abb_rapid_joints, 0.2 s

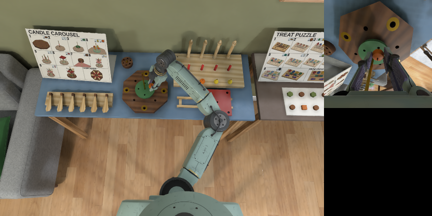R joints 35 92 -76 82 105 -94 -71, 783 123 103, -8 29 -95, -87 -49 -8, 30. Torso joints 568. Base. Camera 251 56 1236, 33 1 -94, 2 -100 0
MoveAbsJ [35.4,92.3,-76.1,82.1,105.4,-94.3,-70.6], vmax, fine, tool0;
g_MoveTo 30.2;
Set_torso [568.0];
Set_base [0.0,0.0,0.0];

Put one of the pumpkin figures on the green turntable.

MoveAbsJ [35.2,92.2,-76.0,82.2,105.3,-94.1,-70.2], vmax, fine, tool0;
g_MoveTo 22.5;
